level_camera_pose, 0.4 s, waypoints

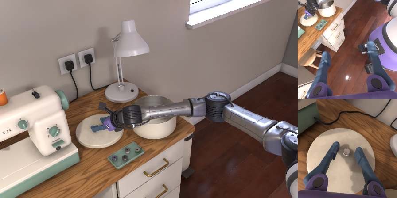R -215 775 882, -70 57 42, 51 0 86, 45. L 55 540 275, 22 63 75, 98 -14 -16, 100. Camera 1566, -1 59 81, 100 1 0
R446694471430557542551500586045 L514635319522563575598486484100

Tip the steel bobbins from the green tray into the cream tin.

R451685463424560526533499595087
